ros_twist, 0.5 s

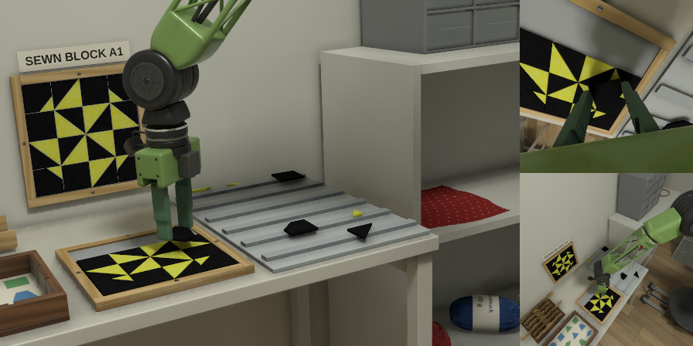R 933 154 40, 0 0 -100, 6 -100 0, 49. Base. Camera 241 1071 442, 49 -83 -27, -87 -49 -5

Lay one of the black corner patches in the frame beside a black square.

twist: {linear: {x: 0.144, y: 0.071, z: -0.001}, angular: {x: -0.01, y: 0.00, z: -0.73}}
gripper: {position: 0.045}
cmd_vel: {linear: {x: 0.000, y: 0.000}, angular: {z: 0.000}}
